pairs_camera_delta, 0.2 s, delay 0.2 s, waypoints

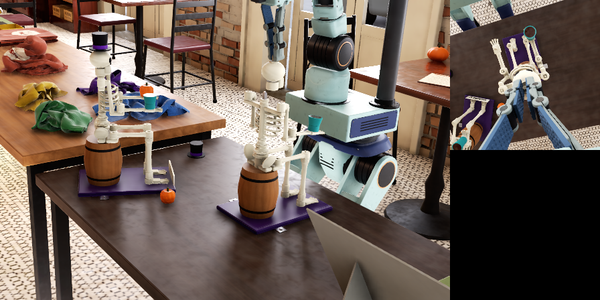R 120 -232 1480, 10 88 46, 58 33 -75, 7. Base. Camera 741, 4 -93 -36

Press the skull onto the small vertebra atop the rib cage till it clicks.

position x=-2 y=+0 z=+0 grip=-7 | base forward=+0 left=+0 turn_left=+0.0
